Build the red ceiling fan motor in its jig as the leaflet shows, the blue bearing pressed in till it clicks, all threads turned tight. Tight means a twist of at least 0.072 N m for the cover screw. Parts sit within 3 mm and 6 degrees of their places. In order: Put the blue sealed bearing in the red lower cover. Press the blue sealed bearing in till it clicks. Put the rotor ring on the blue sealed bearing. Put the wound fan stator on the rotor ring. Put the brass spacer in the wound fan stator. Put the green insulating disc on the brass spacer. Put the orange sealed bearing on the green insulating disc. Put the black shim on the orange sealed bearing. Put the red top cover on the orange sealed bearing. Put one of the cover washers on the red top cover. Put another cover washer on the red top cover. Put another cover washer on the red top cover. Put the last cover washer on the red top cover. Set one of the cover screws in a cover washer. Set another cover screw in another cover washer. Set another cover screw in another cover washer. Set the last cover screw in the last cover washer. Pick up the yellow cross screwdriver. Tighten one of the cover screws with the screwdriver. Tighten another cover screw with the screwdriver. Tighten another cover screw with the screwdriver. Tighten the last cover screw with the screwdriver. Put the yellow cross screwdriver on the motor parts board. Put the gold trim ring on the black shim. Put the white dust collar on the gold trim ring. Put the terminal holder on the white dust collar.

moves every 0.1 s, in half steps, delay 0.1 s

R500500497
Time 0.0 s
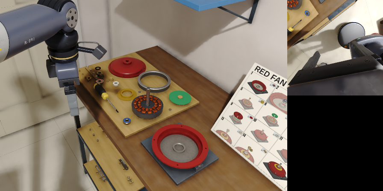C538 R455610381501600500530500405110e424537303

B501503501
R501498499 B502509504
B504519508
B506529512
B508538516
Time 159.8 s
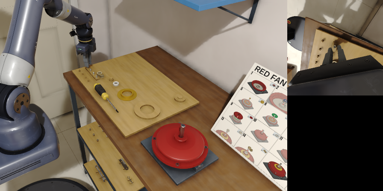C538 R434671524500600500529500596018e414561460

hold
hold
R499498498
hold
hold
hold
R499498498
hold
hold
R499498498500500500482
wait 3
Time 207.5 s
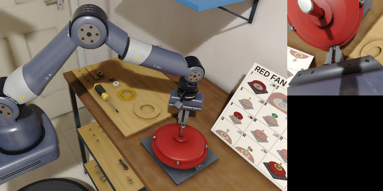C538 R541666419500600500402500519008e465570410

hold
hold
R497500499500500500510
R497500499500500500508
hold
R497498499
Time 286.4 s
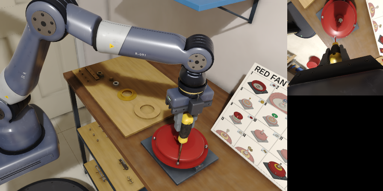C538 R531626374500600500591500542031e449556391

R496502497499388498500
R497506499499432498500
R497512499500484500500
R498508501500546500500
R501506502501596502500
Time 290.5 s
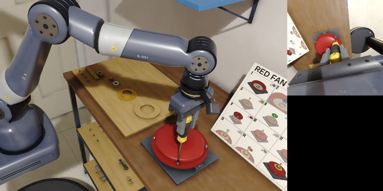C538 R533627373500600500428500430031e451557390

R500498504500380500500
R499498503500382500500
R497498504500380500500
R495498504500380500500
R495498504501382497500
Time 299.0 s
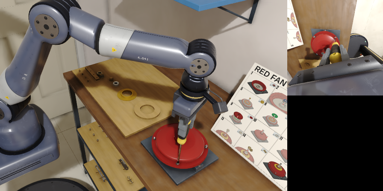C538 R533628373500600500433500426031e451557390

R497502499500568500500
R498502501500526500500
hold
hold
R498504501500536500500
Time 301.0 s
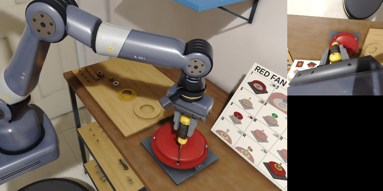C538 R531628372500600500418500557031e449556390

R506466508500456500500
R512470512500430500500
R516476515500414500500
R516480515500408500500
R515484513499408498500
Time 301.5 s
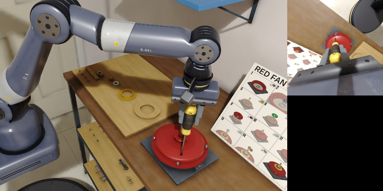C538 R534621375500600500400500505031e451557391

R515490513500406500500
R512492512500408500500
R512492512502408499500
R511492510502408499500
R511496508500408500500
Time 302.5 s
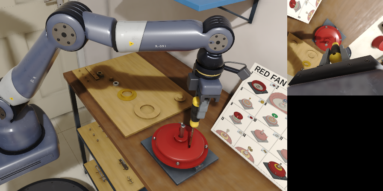C538 R542618381500600500513500401031e458563393

R509494509499408498500
R510496511499406498500
R510496511500406500500
R510498511500408500500
R511498510502408499500
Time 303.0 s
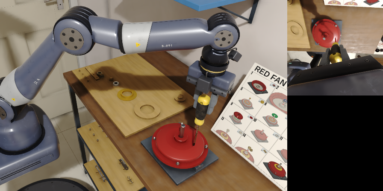C538 R545617384500600500585500447031e461566394

R511498510502408499500
R511500510499406498500
R512500512499408498500
R515500513500406500500
R516502515500408500500
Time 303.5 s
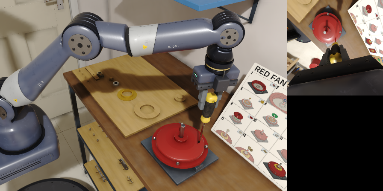C538 R549618387500600500592500540031e466571395

R519506516501408497500
R519510517501410497500
R519514517500418500500
R513520514500440500500
R506522508500466500500
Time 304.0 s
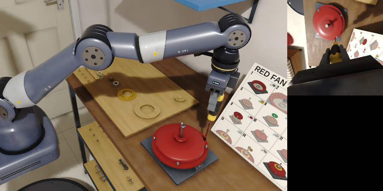C538 R555622392500600500540500592031e472579397

R502512504500486500500
R500504500500496500500
R497498499
hold
hold
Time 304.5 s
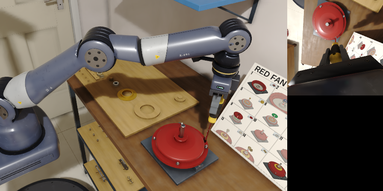C538 R555623392500600500533500594031e472579397

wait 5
R505506497
R510514497
R507518497
R501516497
R499508498
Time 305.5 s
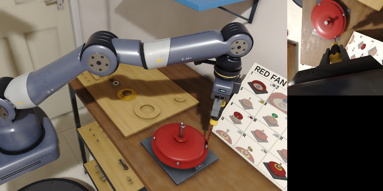C538 R557626392500600500534500594031e474583397

hold
hold
R498502501500550500500
R499504503500600500500
R502504504500616500500
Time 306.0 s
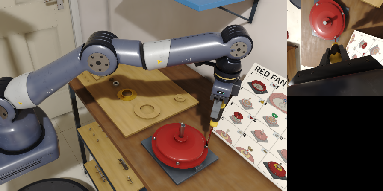C538 R557627392500600500547500588031e474582397

R502504504498620501500
R503502501500620500500
R502502499500620500500
R502502499500620500500
R502502499500620500500
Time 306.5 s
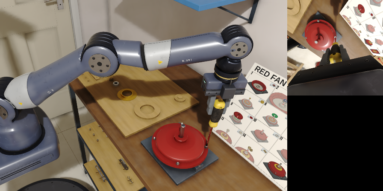C538 R558627392500600500600500497031e475584397

R502502499501620502500
R501502497501620502500
R501502497500620500500
R500502496500622500500
R500502496501622502500
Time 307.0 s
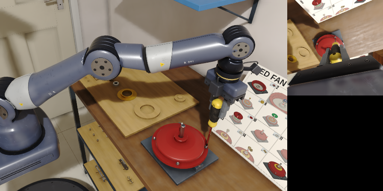C538 R559628392500600500541500409031e476586397

R498502496501620502500
R496502497498618501500
R496502497498620501500
R496502497500620500500
R495500498500620500500
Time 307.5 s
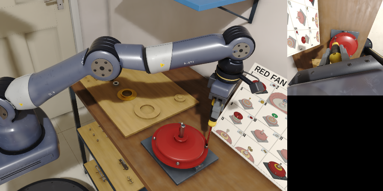C538 R559628391500600500435500424031e476586396

R495500498500620500500
R495500498501620502500
R496500500501620502500
R494500501500610500500
R496500502500570500500
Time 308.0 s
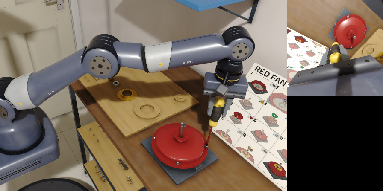C538 R558628390500600500407500536031e474583396

R498500501500524500500
hold
hold
R497494499
R497488499500492500500
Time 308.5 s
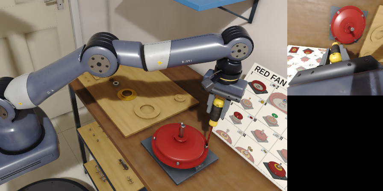C538 R558628391500600500416500554031e474583396

R500486500500450500500
R500492500500404500500
R502498499502384499500
R502498499502382499500
R500498500500382500500
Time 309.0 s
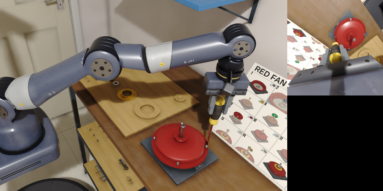C538 R558626391500600500401500487031e476586396

R499498503499380498500
R499498503501382497500
R499496503502380499500
R499498503500380500500
R499498503500380500500
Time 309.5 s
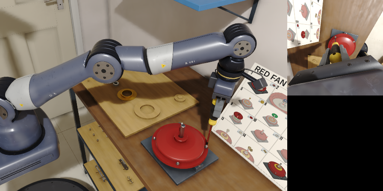C538 R559626391500600500469500405031e477588396

R496496502500382500500
R496498502500380500500
R495498504499380498500
R495498504501382497500
R495496503502380499500
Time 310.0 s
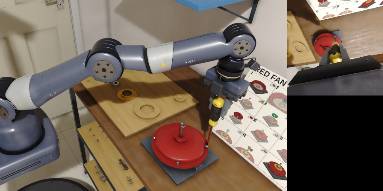C538 R559626392500600500579500439031e476586397

R494498501500380500500
R493498499499382498500
R493496499499380498500
R495498498500380500500
R496500500500382500500
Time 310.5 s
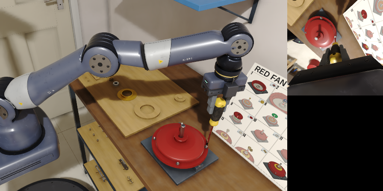C538 R558626392500600500594500535031e475584397

R496500497502380499500
R495500498502388499500
R496506497500432500500
R497510499499484498500
R498506501499546498500
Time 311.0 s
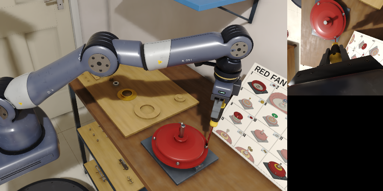C538 R557628392500600500536500593031e474582397

R499504503500594500500
R501504502501616502500
R501504502501620502500
R503504501500620500500
R503504501500622500500
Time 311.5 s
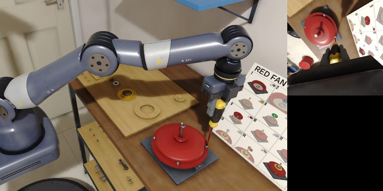C538 R558628392500600500598500520031e474583397

R502504499500622500500
R502504499501620502500
R502504499501620502500
R501504497500622500500
R501504497500620500500
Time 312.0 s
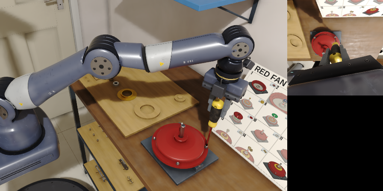C538 R559628392500600500569500428031e476585397

R500504496501622502500
R500504496501622502500
R498504496500620500500
R498504496498622501500
R498504496501622502500
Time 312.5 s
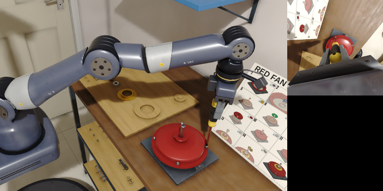C538 R559628391500600500465500406031e476585396

R496504497501622502500
R495504498500620500500
R495504498500622500500
R495504498501622502500
R496504500501622502500
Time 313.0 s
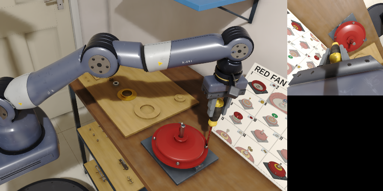C538 R558628390500600500400500491031e475584396

R496504502501612502500
R496502502500570500500
R498502501500526500500
hold
hold
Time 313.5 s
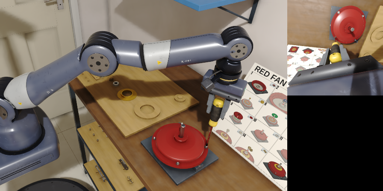C538 R558628391500600500415500553031e474583396

R497494499
R497488499500494500500
R500488500500452500500
R502494499500406500500
R502498499500384500500
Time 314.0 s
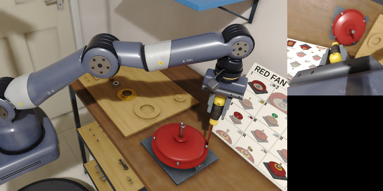C538 R558626391500600500405500530031e475584396

R500498500502382499500
R500496500502380499500
R500498500500380500500
R501498502499380498500
R499498503501380497500
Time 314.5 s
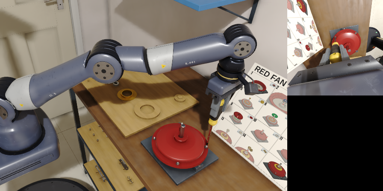C538 R559626391500600500439500421031e477588396

R497496504502380499500
R497498504500382500500
R497498504499380498500
R495498503499382498500
R495496503500382500500
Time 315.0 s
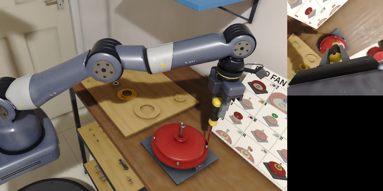C538 R559626392500600500545500411031e476586397

R496498502500380500500
R496498502500380500500
R495498503499382498500
R494498501501380497500
R493496499502380499500
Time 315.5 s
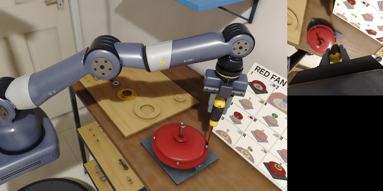C538 R558626392500600500600500502031e475584397

R495498498500380500500
R495500498499382498500
R495498498499382498500
R495500498500388500500
R497506499500430500500
